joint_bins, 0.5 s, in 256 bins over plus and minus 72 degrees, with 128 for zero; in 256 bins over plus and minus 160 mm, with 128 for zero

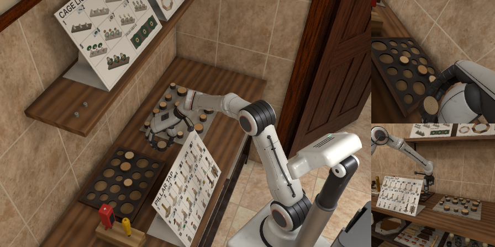R joints 8 36 90 37 51 -106, 723 41 126, 2 3 -100, 64 77 3, 40, tips 21 35 176, 34 96 178, 8 96 177, -14 60 80, -31 59 72. Torso joints 536. Base. Camera -177 746 1523, 49 -46 -74, -68 -73 1

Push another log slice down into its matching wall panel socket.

105 125 134 136 96 168 47 128 128 128 128 128 128 128 128 128 128 128 128 128 128 128 128 128 128 128
